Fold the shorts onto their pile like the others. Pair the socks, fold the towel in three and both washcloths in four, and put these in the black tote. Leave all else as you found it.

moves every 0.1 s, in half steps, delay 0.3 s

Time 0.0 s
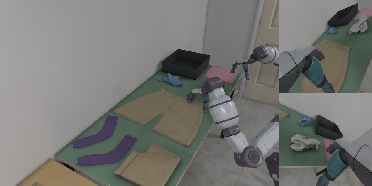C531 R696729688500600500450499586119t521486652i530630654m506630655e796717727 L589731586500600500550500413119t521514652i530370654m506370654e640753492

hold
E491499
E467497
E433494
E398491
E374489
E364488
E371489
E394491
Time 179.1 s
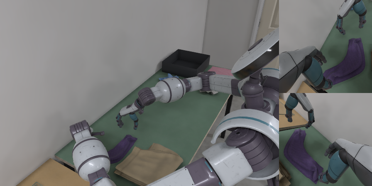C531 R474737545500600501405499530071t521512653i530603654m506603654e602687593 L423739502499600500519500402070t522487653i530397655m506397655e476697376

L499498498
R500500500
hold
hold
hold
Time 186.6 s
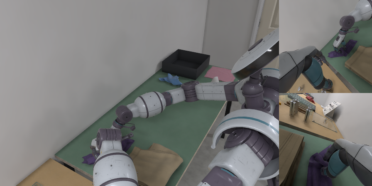C531 R448762513499600499416498446020t521533654i530572655m506575655e573695574 L450712452500600500560500420070t522487653i530397655m506397655e494671321

Rt501508499m500495500
Rt501503499m500495500
Ri500497499m500494499
Rm500494499
Rt501512497i500493497m500497498
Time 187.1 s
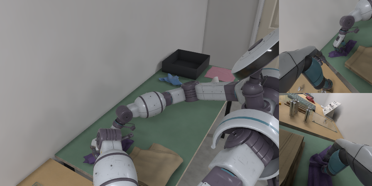C531 R448762513499600499416498446008t521538654i530565655m506568655e573695574 L450712452500600500560500420070t522487653i530397655m506397655e494671321

Rt503526492i499484493m500494496
Rt504538486i498477489m500491494
Rt505541484i498475488m501489494
hold
Ri497474488
Rm500488494
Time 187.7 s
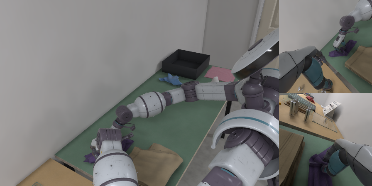C531 R448762513499600499416498446004t521539654i531563655m505564654e573695574 L450712452500600500560500420070t522487653i530397655m506397655e494671321

Rt505540483i498473487
hold
Rt505541483m502488494
hold
hold
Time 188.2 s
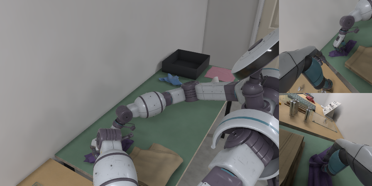C531 R448762513499600499416498446004t521540654i530563655m505564654e573695574 L450712452500600500560500420070t522487653i530397655m506397655e494671321

R501496502
R499484503m501487493
R499466503
R498452501e499472513
R499440503
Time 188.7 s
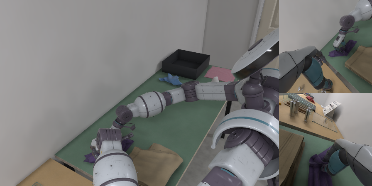C531 R448761514499600499416498446004t521540654i530563655m506564655e573695574 L450712452500600500560500420070t522487653i530397655m506397655e494671321

R499438506
R497434507
R495436508
R490436511
R487434513502500499500e487462506
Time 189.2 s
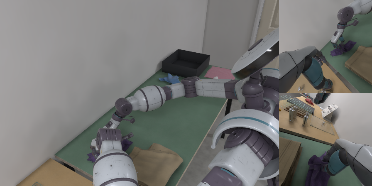C531 R448748515498600499416498446004t521540654i530563655m507564655e573689577 L450712452500600500560500420070t522487653i530397655m506397655e494671321

R487436513e484460505
R487434513e486460504 L500500500
R492438513501500497500
R494434513
R502438513499496498500
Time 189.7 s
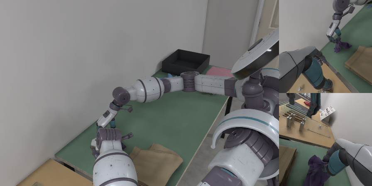C531 R446732518499600500416499446004t521540654i530563655m507564655e571680579 L449712452500600500560500420070t522487653i530397655m506397655e494671321

R507438514500492500500
R512440518500492500500
R514440522500492500500e507468514
R515444523499492498500e510470515
R515452523499490498500e509474513
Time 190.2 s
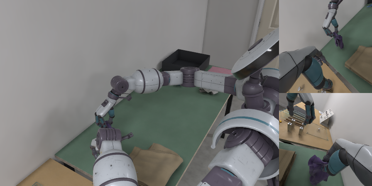C531 R445716521500600500418500443004t521540654i530563655m507564654e570673580 L449712452500600500560500420070t522487653i530397655m506397655e494671321

R513464520
R507472514500496500500
R504484507
hold
hold
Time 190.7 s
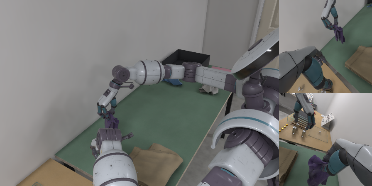C531 R449704527500600500422500438004t521540654i530563655m507564654e572666584 L450712452500600500560500420070t522487653i530397655m506397655e494671321

hold
hold
hold
hold
R500500500500498500500
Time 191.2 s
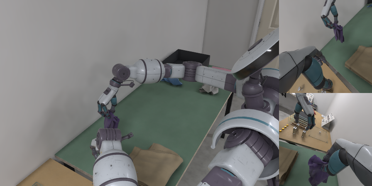C531 R449703527500600500422500438003t521540654i530563655m507564654e572666584 L449712452500600500560500420070t522487653i530397655m506397655e494671321

hold
hold
hold
hold
hold
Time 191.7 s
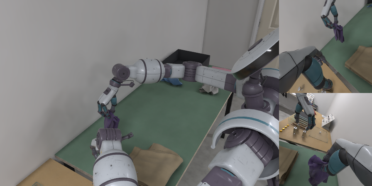C531 R449703527500600500422500437003t521540654i530563655m507564654e572666584 L450712452500600500560500420070t522487653i530397655m506397655e494671321

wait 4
R501498502
R507494510
R513486520500498500500 L501498497
R522478534500494500500 L502496496
R530472542500492500500 L502496496
R537468550500490500500 L502496496
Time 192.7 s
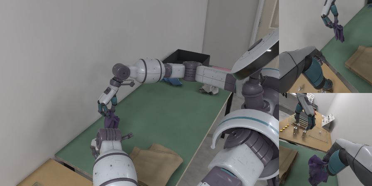C531 R450702528500600500422500437003t521540654i530563655m507564654e573666584 L449712452500600500560500420070t522487653i530397655m506397655e494671321

R539466556500490500500 L501496494
R540466558499488498500e537482524 L503494493
R541468559499490498500 L502496492
R542470561499490498500 L500496493
R544476560499490498500 L500496493
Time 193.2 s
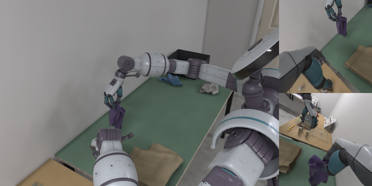C531 R458695540499600500427500431003t521540654i530563655m507564654e580664589 L450711451500600500560500420070t522487653i530397655m506397655e495670320

R542478561500490500500 L501494494
R542480561500490500500e535488518 L501494494
R542482564501490497500 L501496494
R542482564501492497500 L503496493
R543486563499492498500 L502496492
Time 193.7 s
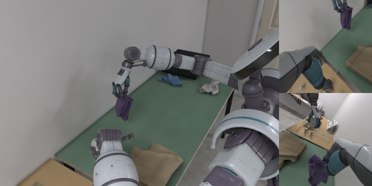C531 R469688555499600500433499425003t522540654i530563655m507564654e589661595 L450709449500600500560500420070t522487653i530397655m506397655e496668318

R543486563500492500500 L500496493
R544486564500494500500e536490515 L501494494
R544488564502494499500e533486514 L503496493
R544490564499494498500e532490513 L502496492
R543490563499492498500e528494510 L502496492
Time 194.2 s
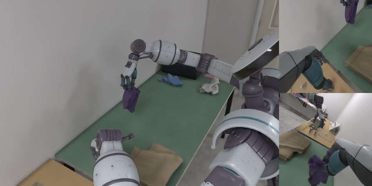C531 R479684571499600500439499421003t522540654i530563655m507563654e598660599 L450708448500600500560500420070t522487653i530397655m506397655e497666317

R539492560500492500500e527494509 L501496494
R536496555502494499500 L502496496
R528498544502496499500 L501498497
R521500532 L501498497
R511498517500498500500
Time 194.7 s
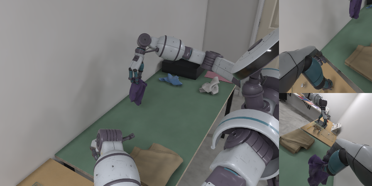C531 R490682587499600500444499417003t522540654i530564655m507563654e607658602 L451707446500600500560500420070t522487653i530397655m506397655e498664315

hold
hold
hold
hold
B500499500
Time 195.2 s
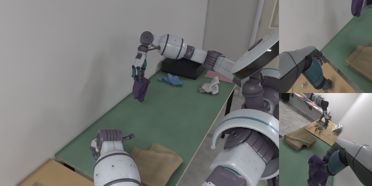C531 R493681592499600500445499416003t522540654i530564655m507563654e610658603 L451707446500600500560500420070t522487653i530397655m506397655e498664315

B500497500
B500495500
B500493500
B500491500
B500489500
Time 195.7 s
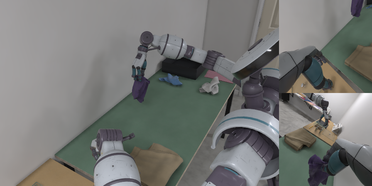C531 R494681593500600500445500416003t522540654i530564655m507563654e610658603 L451707446500600500560500420070t522487653i530397655m506397655e498664315

B499488500
B499486500
B500484500
B500482500
B500480500
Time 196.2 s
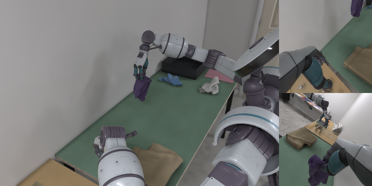C531 R497682597500600500445500416003t522540654i530564655m507563654e613658607 L454707450500600500560500420070t522487653i530397655m506397655e501664319

B499478500
B500477500
B500475500
B500474500
B499472500
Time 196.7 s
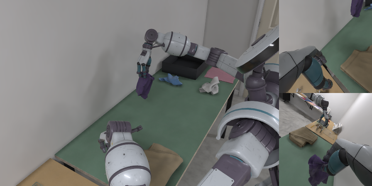C531 R502682605500600500445500416003t522540654i530564655m507563654e618658614 L460707458500600500560500420070t522487653i530397655m506397655e506664327

B499471500
B499469500
B500467500
B500466500
B500465500
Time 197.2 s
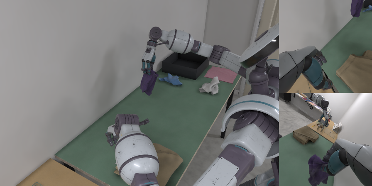C531 R510682616500600500445500416003t522540654i530564655m507563654e625658625 L467707470500600500560500420070t522487653i530397655m506397655e513664338

B499464500
B499463500
B499462500
B499461500
B499460500
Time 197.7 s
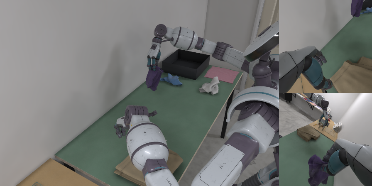C531 R519682631500600500445500416003t522540654i530564655m507563654e635658640 L477707484500600500560500420070t522487653i530397655m506397655e523664352

B499459500
L500500500 B500458500
B500458500
B499457500
B499457500
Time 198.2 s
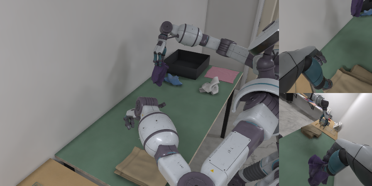C531 R531682647500600500445500416003t522540654i530564655m507563654e646658656 L488707501500600500560500420070t522487653i530397655m506397655e534664368

B499456500
B500456500
B499455500
B499456500
B499456500
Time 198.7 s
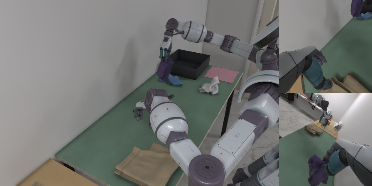C531 R543681665500600500445500416003t522540654i530564655m507563654e658658674 L501707519500600500560500420070t522487653i530397655m506397655e546664386

B500456500
B499455501
B499455501
B499456500
B500456499
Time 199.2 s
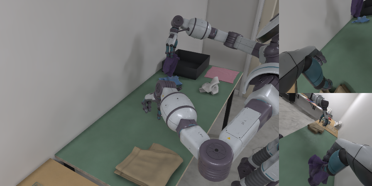C531 R555681684500600500445500416003t522540654i530564655m507563654e671658692 L513707537500600500560500420070t522487653i530397655m506397655e559664404

R500500500 B499457500
B499457500
B499458500
B500458500
B500459500
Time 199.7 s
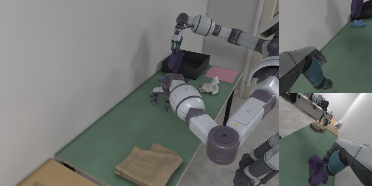C531 R568682702500600500445500416003t522540654i530564655m507563654e683658711 L525707555500600500560500420070t522487653i530397655m506397655e571664423

B499460500
B499461500
B499462500
B499463500
B499465500
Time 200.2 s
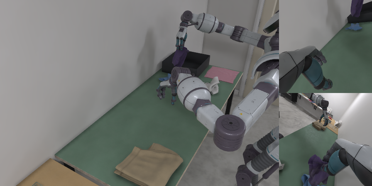C531 R579682720500600500445500416003t522540654i530564655m507563654e695658728 L537707573500600499560500420070t522487653i530397655m506397655e583664440

B500466500
B500467500
B500468500
B499469500
B499470500
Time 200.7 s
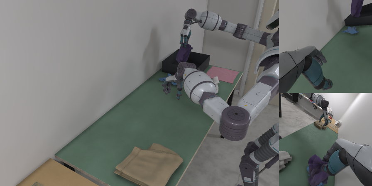C531 R589682734500600500445500416003t522540654i530564655m507563654e705658743 L547707587500600500560500420070t522487653i530397655m506397655e593664455

B499472500
B500474500
B500476500
B500477500
B500479500
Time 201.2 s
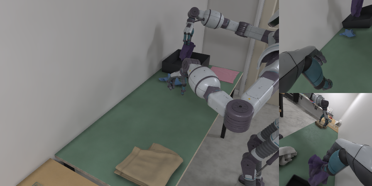C531 R598682747500600500445500416003t522540654i530564655m507563654e713658756 L556707600500600500560500420070t522487653i530397655m506397655e602664468

B500481500
B499482500
B499484500
B500486500
B500488500
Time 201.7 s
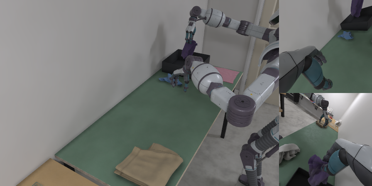C531 R604682756500600500445500416003t522540654i530564655m507563654e720658765 L561707609500600499560500420070t522487653i530397655m506397655e608664477

B500490500
B500492500
B500493500
B500495500
hold
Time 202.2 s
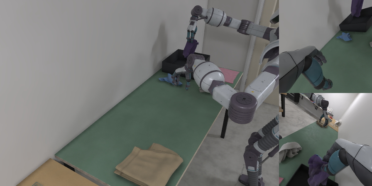C531 R607682761500600500445500416003t522540654i530564655m507563654e724658771 L565707614500600499560500420070t522487653i530397655m506397655e612664483

hold
hold
hold
hold
hold
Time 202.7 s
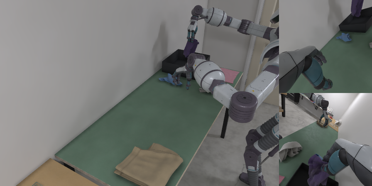C531 R608682762500600500445500416003t522540654i530564655m507563654e725658772 L566707615500600500560500420070t522487653i530397655m506397655e613664484

hold
hold
hold
hold
hold
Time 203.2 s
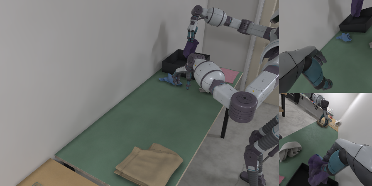C531 R608682762500600500445500416003t522540654i530564655m507563654e725658772 L566707615500600500560500420070t522487653i530397655m506397655e613664484

hold
hold
hold
hold
hold
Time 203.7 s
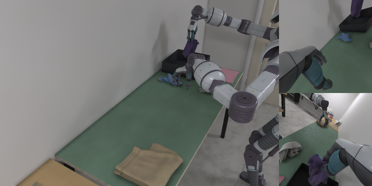C531 R608682762500600500445500416003t522540654i530564655m507563654e725658772 L566707615500600500560500420070t522487653i530397655m506397655e613664484

hold
hold
hold
hold
hold
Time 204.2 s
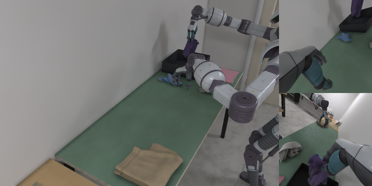C531 R608682762500600500445500416003t522540654i530564655m507563654e725658772 L566707615500600500560500420070t522487653i530397655m506397655e613664484

hold
hold
hold
hold
hold
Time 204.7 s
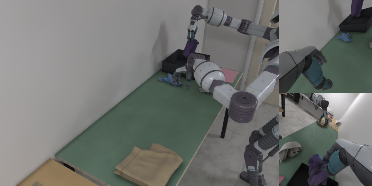C531 R608682762500600500445500416003t522540654i530564655m507563654e725658772 L566707615500600500560500420070t522487653i530397655m506397655e613664484

hold
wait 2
R501508502
R504518502
R506530506
R507538507
